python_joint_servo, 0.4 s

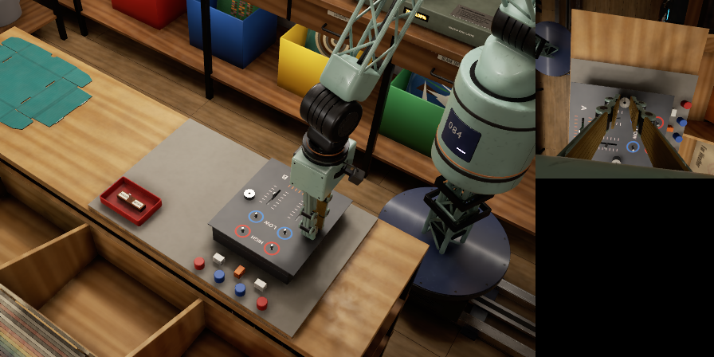R joints -11 38 111 0 31 76, 736 137 100, 0 0 -100, 90 43 0, 24. Torso joints 166. Base. Camera 1253 761 1154, -35 -56 -75, -87 49 4
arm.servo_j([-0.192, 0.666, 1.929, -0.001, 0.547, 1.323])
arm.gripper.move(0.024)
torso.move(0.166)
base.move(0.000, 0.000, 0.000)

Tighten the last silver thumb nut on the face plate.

arm.servo_j([-0.194, 0.663, 1.936, -0.006, 0.534, 1.991])
arm.gripper.move(0.000)
